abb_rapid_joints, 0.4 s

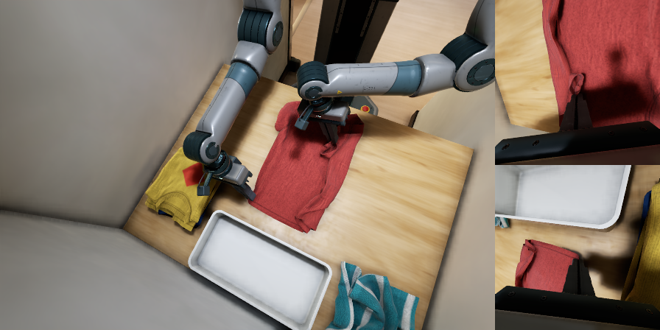R joints 25 -3 10 66 18 -85 -2, 652 -164 21, 14 40 -90, -10 -90 -42, 2. L joints 27 7 -73 91 18 -112 62, 405 33 35, 5 37 -93, -14 -92 -37, 3. Torso joints 931. Camera 789 -23 812, -27 -21 -94, -31 94 -12
T_ROB_R: MoveAbsJ [24.7,-2.9,10.4,65.9,18.0,-85.0,-1.8], vmax, fine, tool0;
T_ROB_R: g_MoveTo 2.4;
T_ROB_L: MoveAbsJ [27.0,6.5,-73.4,91.2,17.5,-112.3,62.1], vmax, fine, tool0;
T_ROB_L: g_MoveTo 2.9;
Set_torso [931.0];

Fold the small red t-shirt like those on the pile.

T_ROB_R: MoveAbsJ [24.7,-2.9,10.4,65.8,18.1,-85.0,-1.8], vmax, fine, tool0;
T_ROB_R: g_MoveTo 0.6;
T_ROB_L: MoveAbsJ [26.9,6.3,-73.7,90.5,17.2,-112.0,62.2], vmax, fine, tool0;
T_ROB_L: g_MoveTo 1.6;
